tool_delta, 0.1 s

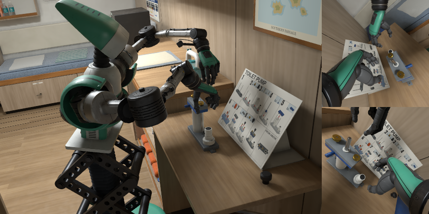R 131 552 1128, 1 100 0, 89 0 46, 58, tips 15 10 124, 24 83 125, 6 83 125, -10 40 65, -22 40 58. L 161 496 1293, -1 100 1, -32 -1 95, 38, tips 15 -20 124, 24 -73 126, 6 -74 126, -10 -40 66, -21 -39 59. Base. Camera 1550, -4 42 91, 100 10 0

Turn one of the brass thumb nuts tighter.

R450480510501500487501t500500500i500500500m500500500r500500501l500500500 L514474508501500521501t500500500i500500500m500500500r500500499l499500500
